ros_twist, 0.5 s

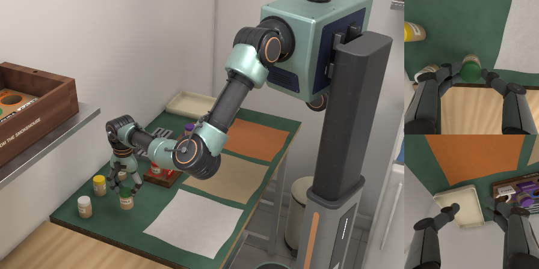R 486 -208 165, 33 4 -94, -11 99 0, 44, tips 0 -31 146, 12 30 146, -12 30 147. L 375 466 115, 1 0 -100, -95 -32 -1, 32, tips 0 24 145, 12 -24 146, -12 -25 146. Base. Camera -624 1187 1106, 57 -62 -54, -72 -69 2

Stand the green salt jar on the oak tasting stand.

right_twist: {linear: {x: 0.000, y: 0.000, z: 0.000}, angular: {x: 0.00, y: 0.00, z: 0.00}}
right_gripper: {position: 0.044}
right_thumb: {thumb_x: 0.000, thumb_y: 0.000, thumb_z: 0.000}
right_index: {index_x: 0.000, index_y: 0.000, index_z: 0.000}
right_middle: {middle_x: 0.000, middle_y: 0.000, middle_z: 0.000}
left_twist: {linear: {x: 0.061, y: -0.141, z: 0.064}, angular: {x: 0.00, y: 0.00, z: 0.00}}
left_gripper: {position: 0.017}
left_thumb: {thumb_x: 0.000, thumb_y: 0.000, thumb_z: 0.000}
left_index: {index_x: 0.000, index_y: 0.000, index_z: 0.000}
left_middle: {middle_x: 0.000, middle_y: 0.000, middle_z: 0.000}
cmd_vel: {linear: {x: 0.000, y: 0.000}, angular: {z: 0.000}}
